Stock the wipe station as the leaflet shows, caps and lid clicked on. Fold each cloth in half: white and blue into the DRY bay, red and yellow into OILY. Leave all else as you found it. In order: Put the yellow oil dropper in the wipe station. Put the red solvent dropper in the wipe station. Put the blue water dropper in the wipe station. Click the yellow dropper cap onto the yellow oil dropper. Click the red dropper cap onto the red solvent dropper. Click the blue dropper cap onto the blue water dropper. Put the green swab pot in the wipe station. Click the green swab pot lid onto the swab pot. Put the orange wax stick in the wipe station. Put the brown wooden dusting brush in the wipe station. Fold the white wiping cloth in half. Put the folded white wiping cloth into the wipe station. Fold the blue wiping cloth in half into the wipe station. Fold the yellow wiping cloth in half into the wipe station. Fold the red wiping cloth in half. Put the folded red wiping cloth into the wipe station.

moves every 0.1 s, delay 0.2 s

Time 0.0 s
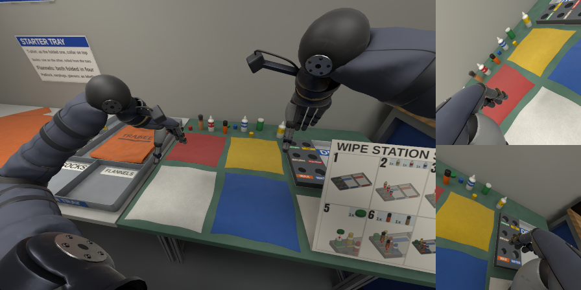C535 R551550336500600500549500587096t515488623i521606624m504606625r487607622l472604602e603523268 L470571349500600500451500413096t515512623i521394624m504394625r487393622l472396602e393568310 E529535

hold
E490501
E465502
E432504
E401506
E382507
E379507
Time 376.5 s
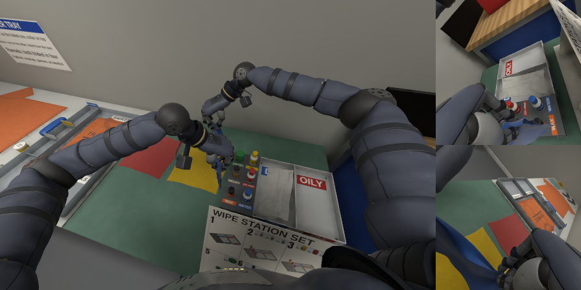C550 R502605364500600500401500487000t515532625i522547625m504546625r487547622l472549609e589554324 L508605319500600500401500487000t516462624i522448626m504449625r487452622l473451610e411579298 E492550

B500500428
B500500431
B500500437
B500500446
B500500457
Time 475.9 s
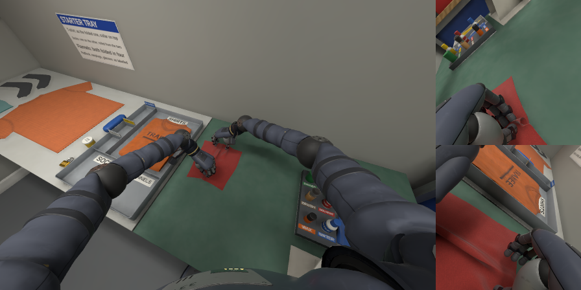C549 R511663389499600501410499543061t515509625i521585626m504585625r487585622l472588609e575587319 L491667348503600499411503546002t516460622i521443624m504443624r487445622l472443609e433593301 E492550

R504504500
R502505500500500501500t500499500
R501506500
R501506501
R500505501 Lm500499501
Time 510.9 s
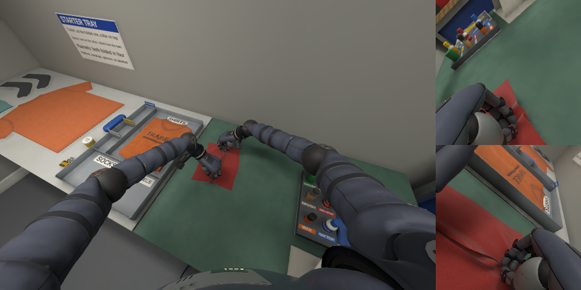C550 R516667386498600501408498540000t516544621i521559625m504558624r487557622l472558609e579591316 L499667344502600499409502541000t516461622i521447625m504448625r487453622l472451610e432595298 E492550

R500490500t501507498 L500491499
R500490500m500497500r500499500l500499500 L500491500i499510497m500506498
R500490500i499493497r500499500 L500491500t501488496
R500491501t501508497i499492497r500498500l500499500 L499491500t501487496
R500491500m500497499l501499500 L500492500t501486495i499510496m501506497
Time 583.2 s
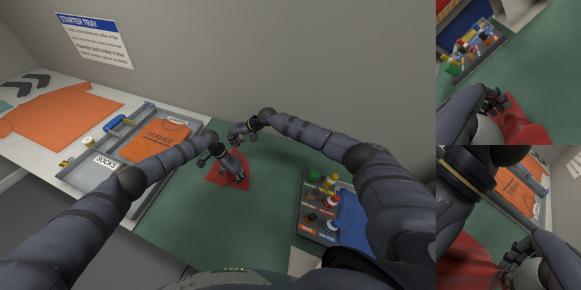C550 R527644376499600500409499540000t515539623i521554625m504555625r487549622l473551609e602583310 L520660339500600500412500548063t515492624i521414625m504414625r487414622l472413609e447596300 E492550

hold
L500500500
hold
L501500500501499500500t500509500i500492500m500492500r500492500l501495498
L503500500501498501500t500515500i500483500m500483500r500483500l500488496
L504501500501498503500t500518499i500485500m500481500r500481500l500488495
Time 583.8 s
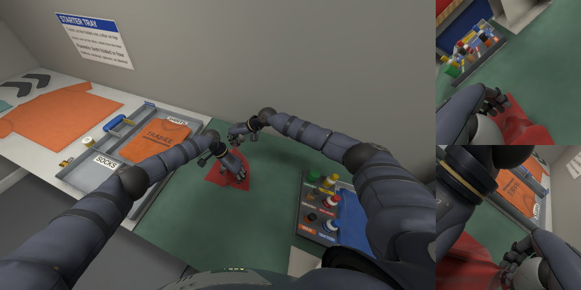C550 R527644376499600500409499540000t515539623i521554625m504555625r487549622l473551609e602583310 L521660339500600500412500548065t515493625i521413625m504413625r487412622l472411609e447596300 E492550

L505501501502498504500t500513498l500491496e503494504
L506501500502497504500i500495499l500494497e502492505
L505501500502497504500m500498500e503492505
L504502501502497504500l499497499e504494503
L504503501502497504500
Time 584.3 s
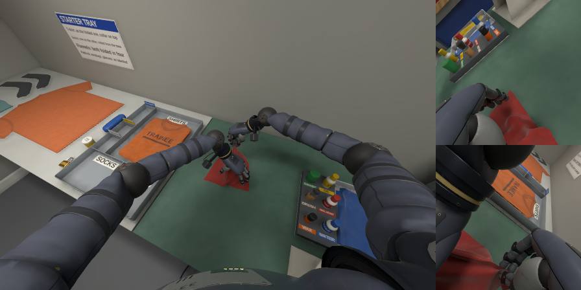C550 R527644376499600501409499540000t515539623i521554625m504555625r487549622l473551609e602583310 L523660339493600503410493543096t515512623i521396625m504394625r487394622l472397603e448593302 E492550

L504503501502498503500
L503503500l500499499
L501504500
L500505500
L500505500
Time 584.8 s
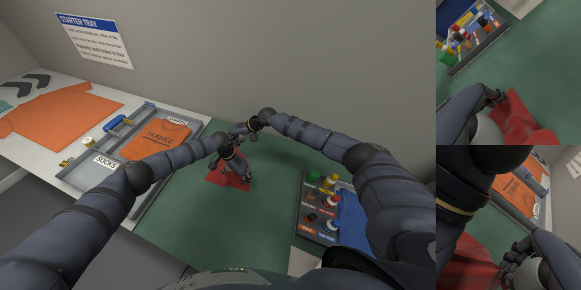C550 R527644376499600500409499540000t515539623i521554625m504555625r487549622l473551609e602583310 L525662340489599505409488540096t515512623i521396625m504394625r487394622l472398604e451593302 E492550

L500505500
L500504499
L500503499
L500502500
L500501500
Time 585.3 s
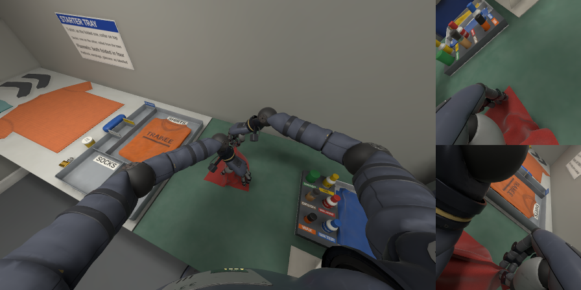C550 R527644376499600500409499540000t515539623i521554625m504555625r487549622l473551609e602583310 L525665340489599505409488540096t515512623i521396625m504394625r487394622l473399604e452594301 E492550

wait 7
L500501500
L499502500
L499503500
hold
hold
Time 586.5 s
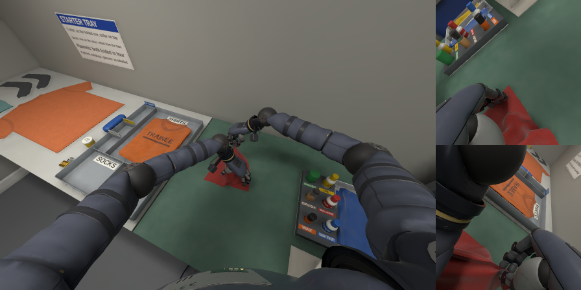C550 R527644376499600501409499540000t515539623i521554625m504555625r487549622l473551609e602583310 L525665340490599505409489540096t515512623i521396625m504394625r487394622l473399604e452594301 E492550

hold
hold
hold
L500503500
hold
hold
hold
hold
hold
hold
Lm500499500
hold
hold
hold
hold
Lm500498501
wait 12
Lm499497499
hold
hold
hold
hold
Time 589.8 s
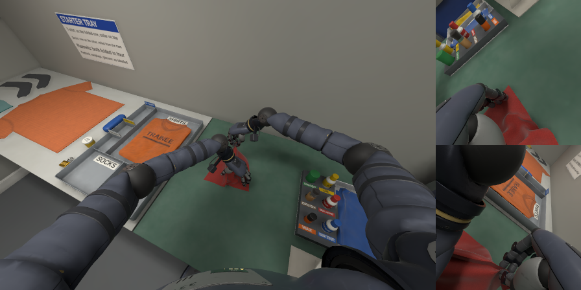C550 R527644376499600501409499540000t515539623i521554625m504555625r487549622l473551609e603583310 L525665340490599505409489540096t515512623i521396625m504393625r487394622l472397603e452594301 E492550

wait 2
R501500499 L501502499
R501500497 L502502498m500498500
R502501495 L502502496m500498501
R503501493 L503502495
R504500492 L504503494m501496500
R504500492 L505503493m502494500
R503500492 L505503493500500502500m502491499
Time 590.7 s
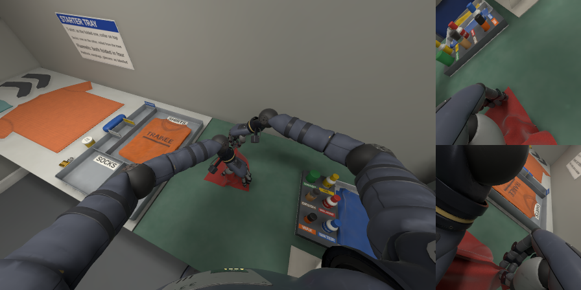C550 R528644373499600501409499540000t515539623i521554625m504555625r487549622l473551609e605583308 L526665339490599505409489540096t515512623i521396625m502398626r487394622l472397603e452594301 E492550

R503500491 L505503493m503490499
R504501491 L505503492m503489499
R504501492 L506503491m503488498
R503500493 L506503490m503488498
R503500493 L507504490
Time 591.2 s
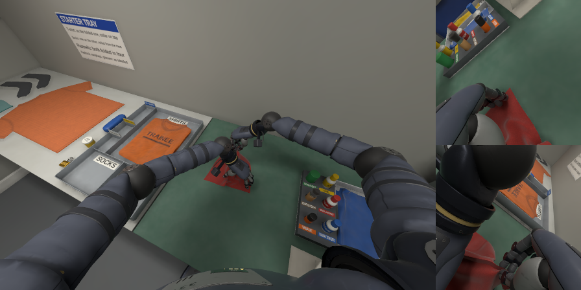C550 R530644369499600501409499541000t515539623i521554625m504555625r487549622l473551609e609583305 L528665336490599505409489539096t515512623i521396625m504397626r487394622l472397603e452595300 E492550

R503500494 L507503491m502490498
R503500494 L507503490
R502500494 L507503491
R502500495 L507503491m501493499
R502500496 L506503491
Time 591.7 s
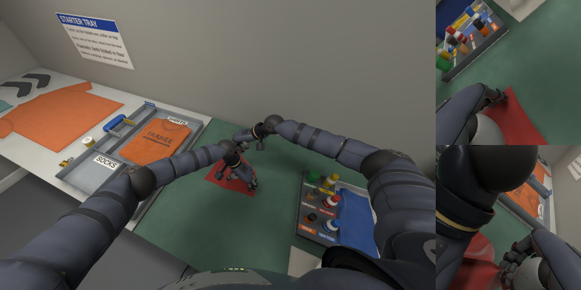C550 R531644365499600501409499540000t515539623i521554625m504555625r487549622l473551609e612583303 L531665332490599505409488539096t515512623i521396625m505392625r487394622l472397603e453596300 E492550

R502500496 L505503492
R502500497 L504503494
R502500498 L504503494m501494499
R501500499
Lm501495500
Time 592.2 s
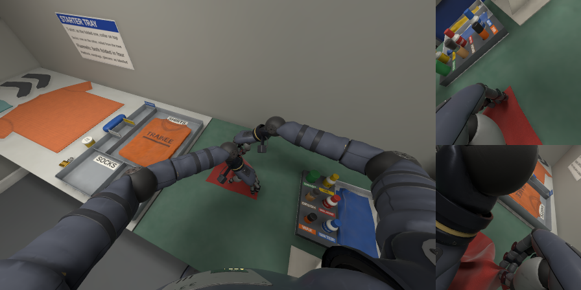C550 R532644363499600501409499541000t515539623i521554625m504555625r487549622l473551609e613582302 L534665330490599505409489539096t515512623i521396625m504392625r487394622l472397603e453597299 E492550

hold
Lm501495500
hold
hold
Lm501495499
hold
hold
Lm501496499
hold
hold
Lm501496500
hold
hold
Lm502496500
hold
hold
hold
hold
hold
hold
hold
hold
hold
hold
hold
hold
Lm502497500
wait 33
Lm501497500
hold
hold
hold
hold
hold
hold
Lm502497500
hold
hold
hold
hold
hold
hold
hold
hold
hold
hold
hold
hold
hold
hold
hold
Lm502496500
hold
hold
hold
hold
hold
hold
hold
hold
hold
hold
hold
hold
hold
hold
hold
hold
hold
L500501498t500491502i500504501m501503500r500504500l500504502
L500499498t500483502i500512501m500512500r500512500l500510505
L500497499t500484501l500510505
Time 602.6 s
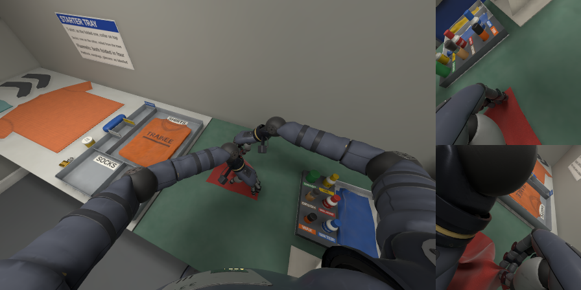C550 R532644363499600500409499540000t515539623i521554625m504555625r487549622l473551609e613582302 L534665329490599505409489539096t515512623i521396625m504394625r487394622l472397603e453597299 E492550

L500494500t500488500i500507499m500512500r500511500l500511504
L499494500t500490500i500507499m500512500r500511500l500511502
L498495501t500487500i500510500m500512500r500511500l500512501
L497496502499500499500t500487500i500511500m500512500r500511500l500511500
L495498503499500498500t500489500i500511500m500512500r500512500l500509500
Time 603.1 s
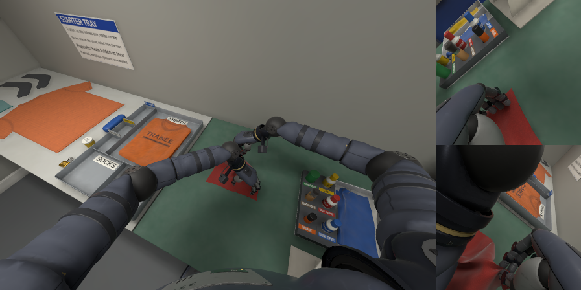C550 R532644363499600500409499540000t515539623i521554625m504555625r487549622l473551609e613582302 L534663329489599505409487540065t515491625i521411626m504411625r487411622l473415610e452596300 E492550

L494500503499500497500t500498500i500511500m500512500r500512500l500504500
L495500502t500498500i500505500m500505500r500505500l500503500
L495500502499500498500t500502500r500504500
L495500503499500498500t500494499i500502499m500501499
L494501503499500498500t500498500i500503500m500503500
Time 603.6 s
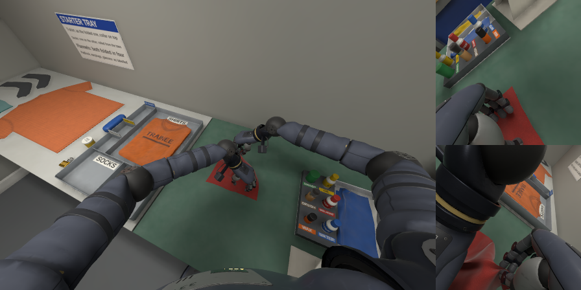C550 R532644363499600500409499540000t515539623i521554625m504555625r487549622l473551609e613582302 L532662330492600504409492540040t515481625i521426626m504426626r487426622l472425610e450596300 E492550

L495501503499500498500t500495499i500504499m500502499
L495500503499500498500t500501500i500501500m500501500
L495500502499500498500
L495500502499500498500
L495500503499500498500
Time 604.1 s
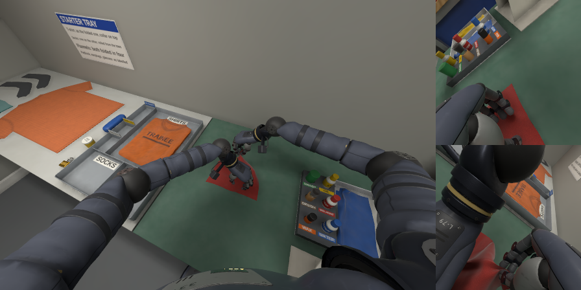C550 R532644363499600500409499540000t515539623i521554625m504555625r487549622l473551609e613582302 L529662332496600502408496540034t515477624i521429625m504428625r487428622l472426610e447597299 E492550

L494501503499500498500
L494502503499500498500
L496503502499500498500
L497504501
L498505500
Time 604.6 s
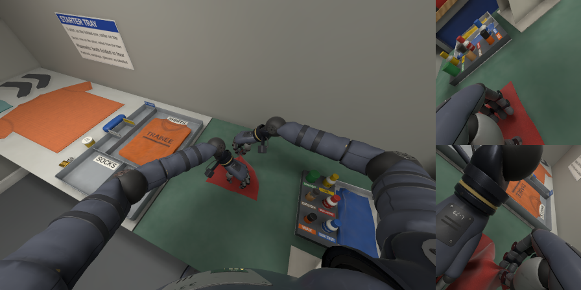C550 R532644363499600500409499540000t515539623i521554625m504555625r487549622l473551609e613582302 L526663333500600500408500540035t515478624i521428625m504428625r487428622l472426610e446598298 E492550

L499505501
L500505500
L500504500
L500503500
L500503500
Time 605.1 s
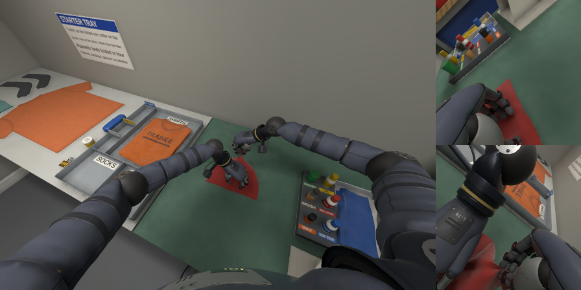C550 R532644363499600500409499540000t515539623i521554625m504555625r487549622l473551609e613582302 L525666334501600499408501540035t515478624i521428625m504428625r487428622l472426610e446599297 E492550

hold
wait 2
L500501500
L500502500
L500503500
L500504500
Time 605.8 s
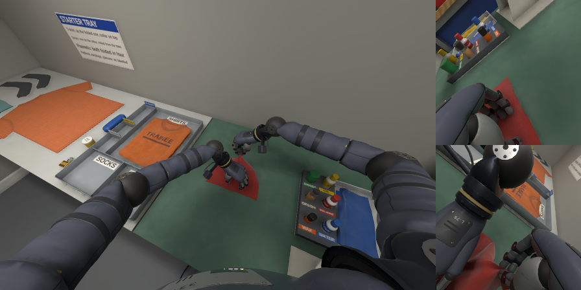C550 R532644363499600501409499540000t515539623i521554625m504555625r487549622l473551609e613582302 L526667334501600499408501540035t515479624i521428625m504428625r487428622l472426610e447600297 E492550

Lt500499500
hold
Lt500497500i500501500r500505500l500505500
Lt500494499i500502500m500501500
hold
hold
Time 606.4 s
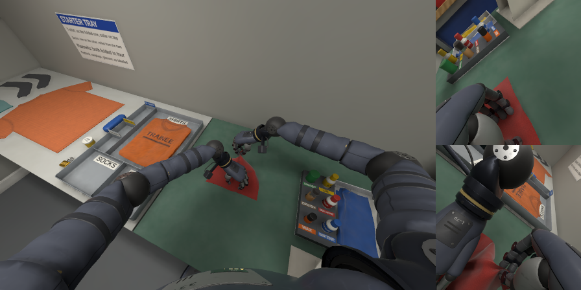C550 R532644363499600501409499540000t515539623i521554625m504555625r487549622l473551609e613582302 L526667334501600500408501540035t515479624i521429625m504428625r487431622l472429610e447600298 E492550

Lt501488498i500506499m500503500r500501500
Lt502480495i499511498m500506499r500501500l500501500
Lt503474491i499515496m500508498r500502500l500502500
Lt502479492i499516496m500508498r500503500l500503500
Li500513496m500507498r500505500l500505500
